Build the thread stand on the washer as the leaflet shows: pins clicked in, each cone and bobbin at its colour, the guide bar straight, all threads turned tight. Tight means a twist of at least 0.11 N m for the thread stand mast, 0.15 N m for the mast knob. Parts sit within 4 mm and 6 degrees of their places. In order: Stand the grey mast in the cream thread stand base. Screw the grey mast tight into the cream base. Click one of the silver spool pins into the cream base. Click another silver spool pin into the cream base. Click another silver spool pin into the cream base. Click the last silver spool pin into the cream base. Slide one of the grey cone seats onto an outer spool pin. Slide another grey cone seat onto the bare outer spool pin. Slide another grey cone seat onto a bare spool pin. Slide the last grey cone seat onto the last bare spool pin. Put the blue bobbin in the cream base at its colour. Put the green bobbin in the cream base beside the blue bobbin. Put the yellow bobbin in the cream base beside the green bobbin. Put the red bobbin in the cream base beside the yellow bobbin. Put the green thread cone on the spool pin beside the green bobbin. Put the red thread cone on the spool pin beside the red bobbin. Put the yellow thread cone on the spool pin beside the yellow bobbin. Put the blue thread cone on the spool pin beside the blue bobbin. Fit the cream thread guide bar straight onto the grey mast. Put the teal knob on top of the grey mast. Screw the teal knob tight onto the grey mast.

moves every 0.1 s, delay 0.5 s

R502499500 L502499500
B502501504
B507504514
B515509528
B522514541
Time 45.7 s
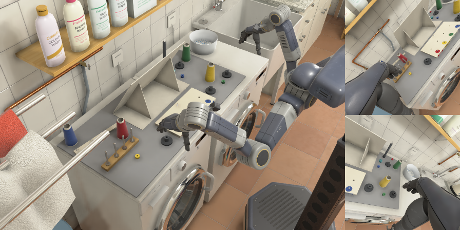C544 R596725601500600500442500582096t515488623i521606624m504606625r487607622l472604602e644741562 L510728460500600500558500418096t515512623i521394624m504394625r487393622l472396602e576730443

R497501500 B527517552
B531520561
B534523568
B536524571
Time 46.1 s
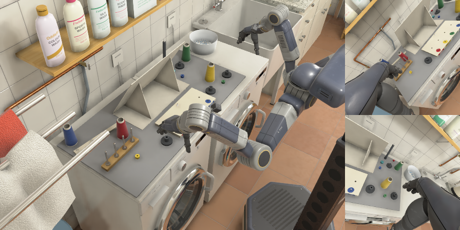C544 R592725600500600500440500580096t515488623i521606624m504606625r487607622l472604602e642741563 L510727456500600500560500420096t515512623i521394624m504394625r487393622l472396602e576730442

B536524572
B535524570
B533522566
B530519559
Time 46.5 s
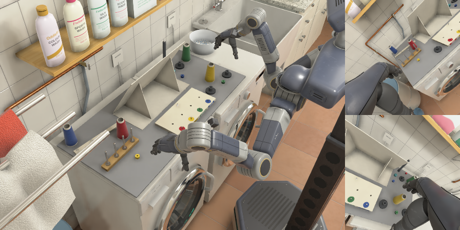C544 R563725589501600500427500568096t515488623i521606624m504606625r487607622l472604602e621741561 L506728434500600500573500432096t515512623i521394624m504394625r487393622l472396602e574730432

B525516549
B519512536
B512507523
B505503511
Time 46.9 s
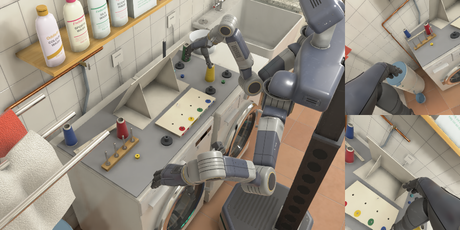C544 R530725568501600500414500551096t515488623i521606624m504606625r487607622l472604602e593741553 L509728404500600500586500449096t515512623i521394624m504394625r487393622l472396602e576730417

hold
hold
hold
hold
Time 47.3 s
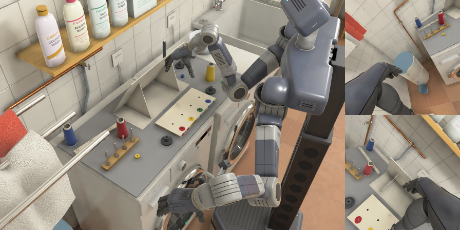C544 R512725551501600500408500539096t515488623i521606624m504606625r487607622l472604602e575741544 L514728386500600500592500461096t515512623i521394624m504394625r487393622l472396602e579730407

hold
hold
hold
hold
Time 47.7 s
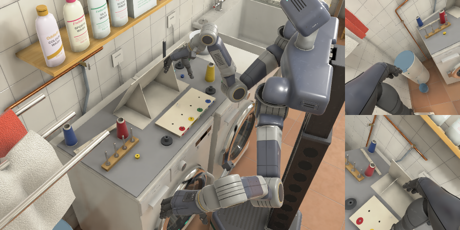C544 R512725550500600500407500538096t515488623i521606624m504606625r487607622l472604602e573741543 L515728385500600500593500462096t515512623i521394624m504394625r487393622l472396602e579730405

L502499501
R500498502500500501500
R498494505499500502500e496498506
R496490508498500504500e493497511
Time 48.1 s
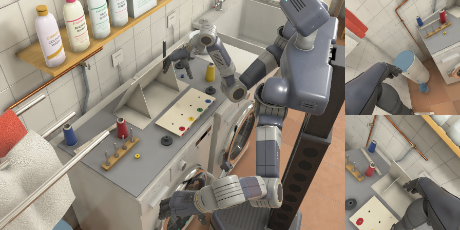C544 R511725550501600500407500538096t515488623i521606624m504606625r487607622l472604602e573741543 L515728384500600500593500462096t515512623i521394624m504394625r487393622l472396602e579730406

R495486512498500506500e492497515
R494482515498500508500e490496519
R494478518498500509500e489495524
R494476520498500510500e488494529
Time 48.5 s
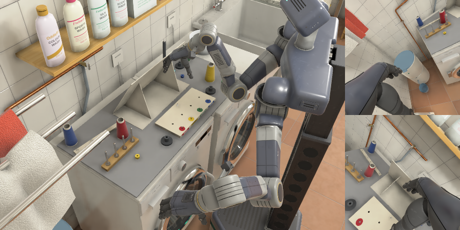C544 R511724550499600500407499538096t515488623i521606624m504606625r487607622l472604602e573741543 L515728384500600500593500462096t515512623i521394624m504394625r487393622l472396602e579730406

R495474522498499511500e489494534
R496473523499499512500e490493538
R499472524500498511500e492492542
R502474524500497510500e495491546
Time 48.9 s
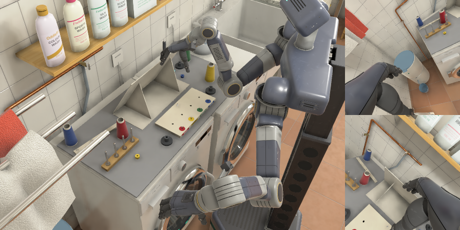C544 R508718555490599497408491538096t515488623i521606624m504606625r487607622l472604602e569739550 L515728385500600500593500462096t515512623i521394624m504394625r487393622l472396602e579730406

R504477523501497510500e499491550
R507481522503497508500e503491552
R510486522504496506500e507489552
R512492521504496503500e512490552
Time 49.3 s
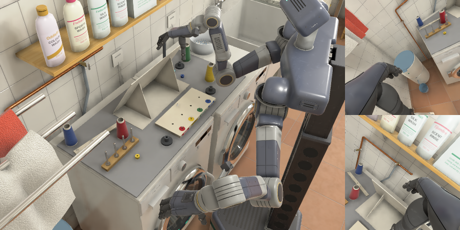C544 R504706565473596496410477537096t515488623i521606624m504606625r487607622l472604602e564737565 L515728385500600500593500462096t515512623i521394624m504394625r487393622l472396602e579730406

R515498519504496501500e517489552
R517505518504496498500e522489551
R518512518504497496500e526489548
R520517518503497493500e528489543
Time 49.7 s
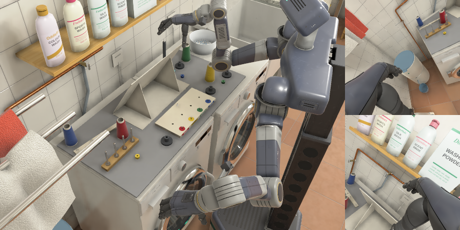C544 R505696575461592498412464531096t515488623i521606624m504606625r487607622l472604602e563732587 L515728385500600500593500462096t515512623i521394624m504394625r487393622l472396602e579730406

R522521518502498491500e531489540
R523524517501499490500e533489536
R524526517500499489500e534490532
R524526516499500489500e533491527
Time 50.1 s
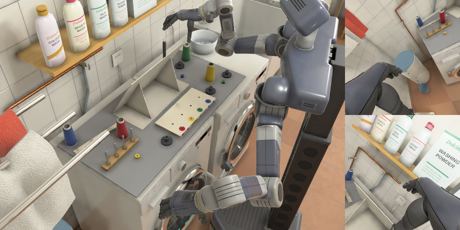C544 R511697583461592502411462524096t515488623i521606624m504606625r487607622l472604602e570727610 L515728385500600500593500462096t515512623i521394624m504394625r487393622l472396602e579730406

R524525514499501489500e530491521
R524523512498502489500e527493517
R522521511498502490500e525493514
R519517509498501492500e522494511
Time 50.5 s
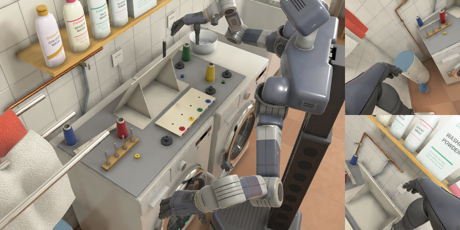C544 R521708591474597504406474520096t515488623i521606624m504606625r487607622l472604602e584723628 L515728385500600500593500462096t515512623i521394624m504394625r487393622l472396602e579730406

R516512507498501494500e516495507
R512509505498501495500e510497504
R507505503499501497500e506498503
hold
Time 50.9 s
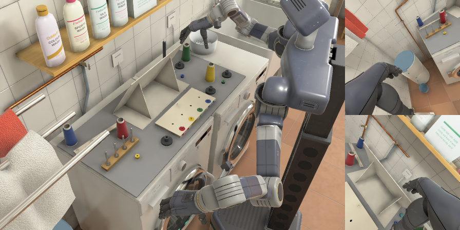C544 R532719597491600502403490523096t515488623i521606624m504606625r487607622l472604602e598719638 L515728385500600500593500462096t515512623i521394624m504394625r487393622l472396602e579730406

hold
hold
R502500501
hold
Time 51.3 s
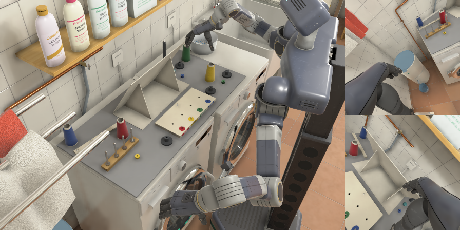C544 R538725599500600500403500524096t515488623i521606624m504606625r487607622l472604602e606717642 L515728385500600500593500462096t515512623i521394624m504394625r487393622l472396602e579730406

Rr500499500
Ri501500500m501500500r500482501l500495503
Ri502500500r501452490l503467506
Ri502500500m502500500r502439461l507440489
Rr502458450l507444459
Rl502473455
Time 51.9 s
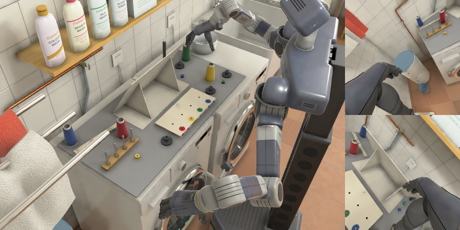C544 R538725599500600500403500525096t515488623i521606624m504606625r487607622l472604602e607717642 L515728385500600500593500462096t515512623i521394624m504394625r487393622l472396602e579730405

Rr501498482l501496474
hold
R501499502t500503501i500494501m500497500r500500495l501501496
R498500512500502500500t500511501i500485501m500488500e509492504
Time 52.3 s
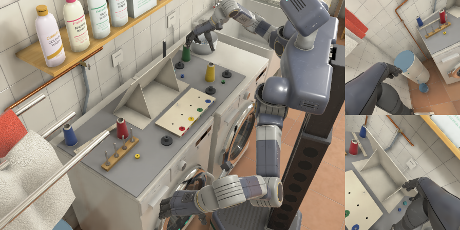C544 R538725599500600500403500525096t515488623i523605624m506606625r489546596l477553600e607717642 L515728385500600500593500462096t515512623i521394624m504394625r487393622l472396602e579730405

R495502525500504500500t500511501i501486501m500488500e518490507
R492505538500506500500t500512500i501489500m500488500l500500499e519498506
R488507547500508501500t500511500i500489500m500488500e515505503
R487508551500508501500t500512500i500489500m500488500e513507502
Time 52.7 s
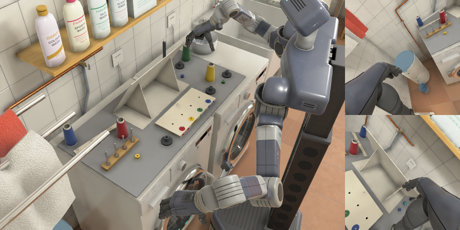C544 R538725600500600500403500525096t515488623i523605624m506606625r490540568l479538563e607717642 L515728385500600500593500462096t515512623i521394624m504394625r487393622l472396602e579730405

R486510551500507500500t500513500i500489500m500488500e509506501
R486512551500508500500t500511500i500488500m500488500e505508500
R486514549500508501500t500510500i500489500m500488500e500511498
R485516548501507501500t500509500i500494500m500493500e496511497
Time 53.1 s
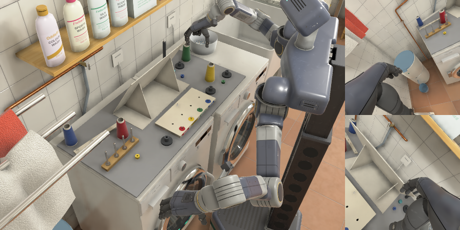C544 R534726612500600500405500531072t515502624i524588626m506591625r490540566l479539560e613715645 L515728384500600500593500462096t515512623i521394624m504394625r487393622l472396602e579730406

R483518547501506500500t500508500i500497500m500495500e494507497
R482521546501506500500t500503500m500497500e491504497
R481523544501506501500i500498500m500499500e488505496
R478526540500505501500t500508498i499495498m500495498r500500499l500500498e484504495
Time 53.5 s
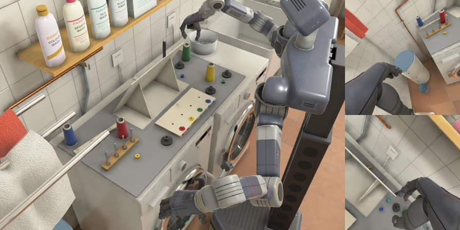C544 R528731635501600499410501543042t515517624i524572626m506575625r490540566l479539560e617718645 L515728385500600500593500462096t515512623i521394624m504394625r487393622l472396602e579730406

R476529537500505501500t500502500i500500499m500499500r500500501l500499500e480503493
R473532532501504501500i500502500r500500501e475502491
R471533525501503501500l500500501
R475528516501502501500
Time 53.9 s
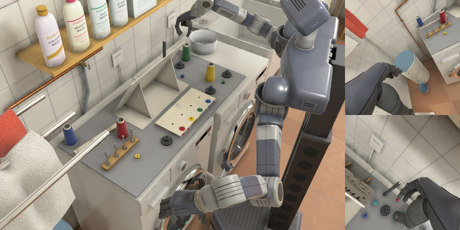C544 R519740656501600500414501551028t515525625i524568626m506568625r490540566l479539560e614721644 L515728385500600500593500462096t515512623i521394624m504394625r487393622l472396602e579730406

R480522508
R486515503
R492508501
R497503500
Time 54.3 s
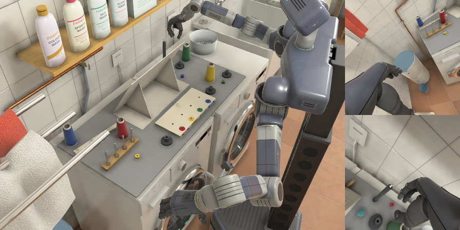C544 R508754671501600499418501557025t515527624i524567625m506567625r490540566l478538560e605722641 L515728385500600500593500462096t515512623i521394624m504394625r487393622l472396602e579730406

hold
hold
hold
hold
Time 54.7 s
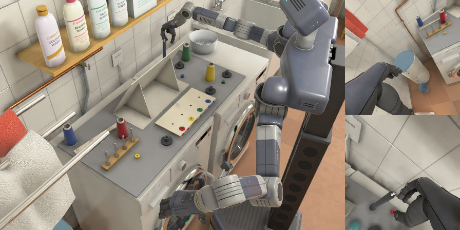C544 R500763675501600500418501558026t515527625i524567625m506567625r490540566l478539560e596723636 L515728385500600500593500462096t515512623i521394624m504394625r487393622l472396602e579730405

hold
hold
R502499500
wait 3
R498500497
R495501493
R493502490
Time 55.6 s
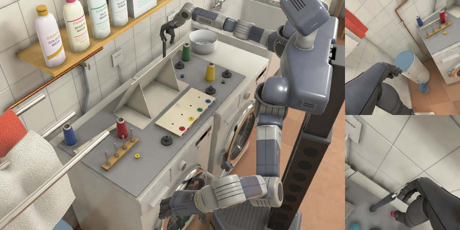C544 R499763675500600500418500558026t515527625i524567625m506567625r490540566l478539560e595723636 L515728385500600500593500462096t515512623i521394624m504394625r487393622l472396602e579730405

R493502489
R493501489
R495501491
hold
R501500499
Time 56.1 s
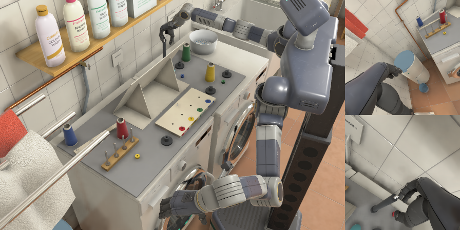C544 R498763673500600500418500558026t515527625i524567625m506567625r490540566l478539560e594723635 L515728385500600500593500462096t515512623i521394624m504394625r487393622l472396602e579730405

hold
hold
R501499500 Lm500501500
Li498500500m500515500r500508501l500501501
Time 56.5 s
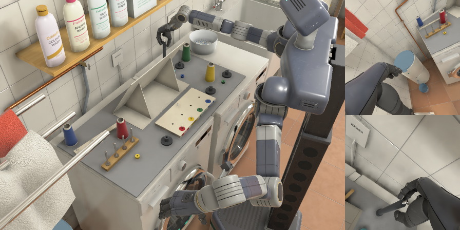C544 R494764669500600500418500558026t515527625i524567625m506567625r490540566l478539560e591723633 L515728385500600500593500462096t515512623i521394624m504394625r487393622l472396602e579730405

Li496500500m500547485r500538496l502520507
Li495500500m501554465r502562471l505552498
Lm502539454r503552451l507561471
Li498500500m502516466r503524452l505539452
Lr501504474l502512465
Ll500499484
